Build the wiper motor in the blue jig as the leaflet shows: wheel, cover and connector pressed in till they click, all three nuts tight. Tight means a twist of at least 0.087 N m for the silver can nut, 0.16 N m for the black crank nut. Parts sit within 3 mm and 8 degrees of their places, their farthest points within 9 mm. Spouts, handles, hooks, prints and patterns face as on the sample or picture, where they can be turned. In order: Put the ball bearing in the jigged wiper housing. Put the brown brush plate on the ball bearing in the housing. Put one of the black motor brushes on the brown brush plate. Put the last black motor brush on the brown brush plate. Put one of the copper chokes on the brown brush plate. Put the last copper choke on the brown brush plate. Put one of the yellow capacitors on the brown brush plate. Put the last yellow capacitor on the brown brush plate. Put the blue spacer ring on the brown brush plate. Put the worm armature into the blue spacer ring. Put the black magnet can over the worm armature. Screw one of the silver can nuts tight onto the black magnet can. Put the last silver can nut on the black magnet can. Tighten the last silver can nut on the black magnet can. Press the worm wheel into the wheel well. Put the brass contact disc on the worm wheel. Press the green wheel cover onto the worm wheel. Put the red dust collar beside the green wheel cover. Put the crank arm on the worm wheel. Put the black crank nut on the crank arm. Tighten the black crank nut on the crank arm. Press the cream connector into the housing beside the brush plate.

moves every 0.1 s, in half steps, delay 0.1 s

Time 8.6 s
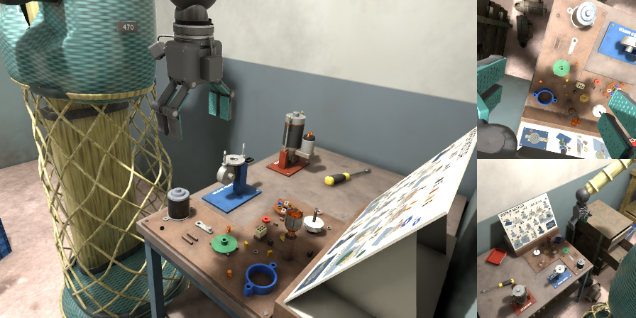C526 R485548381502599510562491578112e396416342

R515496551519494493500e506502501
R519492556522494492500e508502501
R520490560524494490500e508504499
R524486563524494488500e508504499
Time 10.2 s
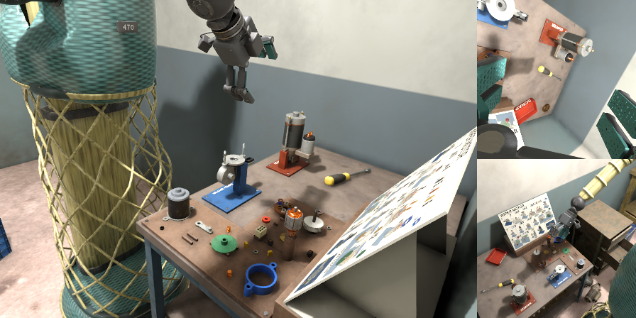C526 R516532426547568556539427556112e409417345

R545488510501520484500e516508503
R540494503496520487500
R533502498492520490500
R528508493489518494500e518508503
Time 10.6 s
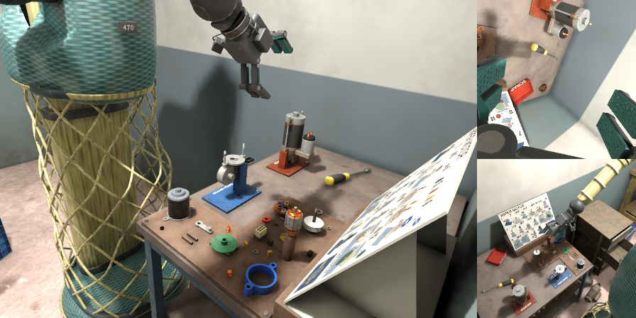C526 R524531427560565547540425553112e413418347

R520512491486518498500e518510501
R512520488484518501500e518508503
R504524487483516505500e517506505
R495528485482514511500e517506505
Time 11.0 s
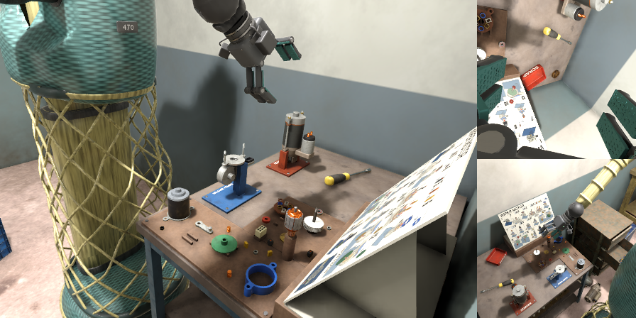C526 R527535424565570532547431555112e417419347

R486530485481512515500e517504505
R480534488481510517500e519506507
R473534491480508519500e519506509
R467532492480504523500e517502509
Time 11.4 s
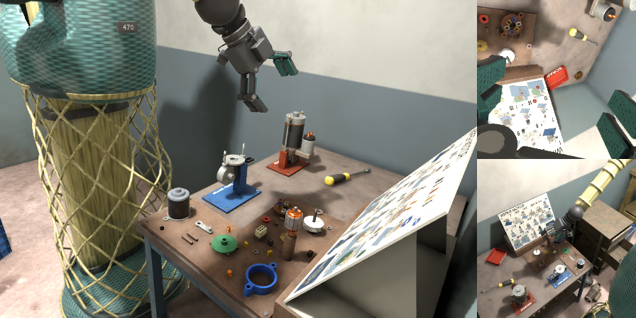C526 R523542422557580517559446560112e420421348

R460532495481502525500e519500509
R456530498485500526500e517502507
R453528502487498526500e515504507
R451526504487496528500e515502507
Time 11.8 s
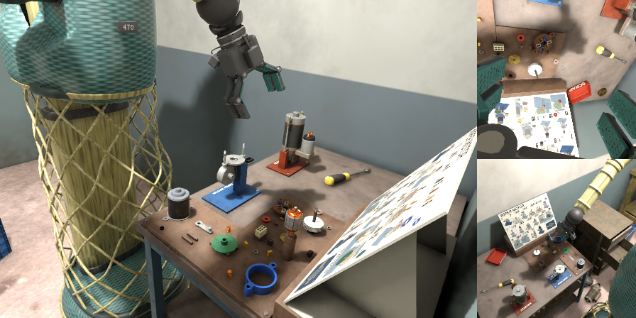C526 R514548421541591507567465565112e424422350

R450522506489496527500e515502509
R452516506491494527500e513502506
R452514508494494525500e511502506
R456512509494494523500e513502506
